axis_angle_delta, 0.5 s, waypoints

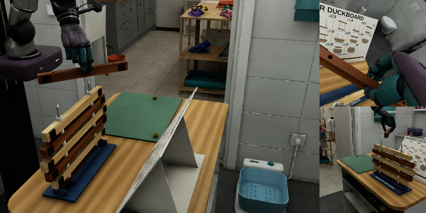R 513 -299 347, 2 -4 -100, 70 -71 4, 13, tips 15 33 124, 24 61 125, 6 61 125, -10 42 56, -22 42 51. Base. Camera 1011 -1160 689, -26 86 -44, 96 28 0

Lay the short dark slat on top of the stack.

position: -1.1 -3.9 0.1; rotation: 0.01 -0.01 1.00 35.1; gripper: 0.0; thumb: 0.2 1.6 -0.5; index: -0.2 -0.9 -0.3; middle: 0.0 -0.7 -0.3; ring: -0.1 -0.1 0.1; little: 0.1 -0.1 0.1
base: 0.0 0.0 0.0
